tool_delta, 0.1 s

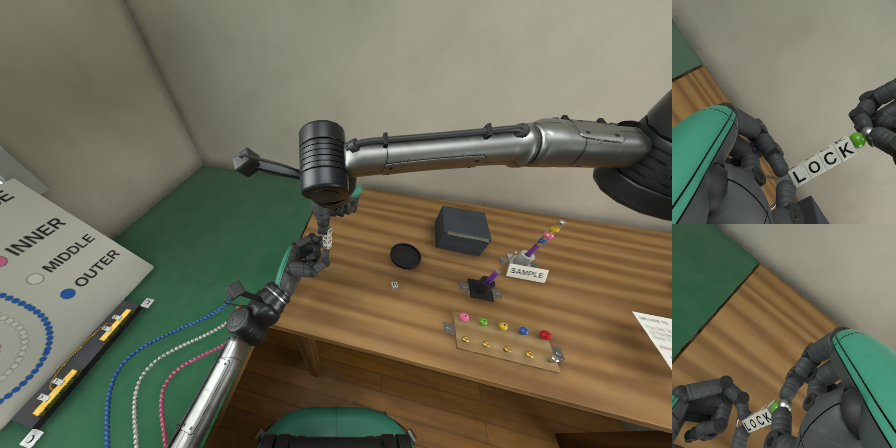R -17 321 308, -5 100 -2, 20 3 98, 1, tips 18 34 106, 19 56 108, 6 43 65, -10 41 58, -21 40 53. L -12 391 305, 95 -19 25, 26 0 -97, 0, tips 18 -36 106, 19 -55 108, 7 -44 67, -10 -42 60, -22 -41 54. Base. Head 0 38. Camera 1282, 0 72 69, 100 0 0

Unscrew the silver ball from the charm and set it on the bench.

R500500500500501445499t500502498i501496498m500501499r500500500l500501499 L500500500t500497498i500502499m500500500r500500500l500500500 B500500500
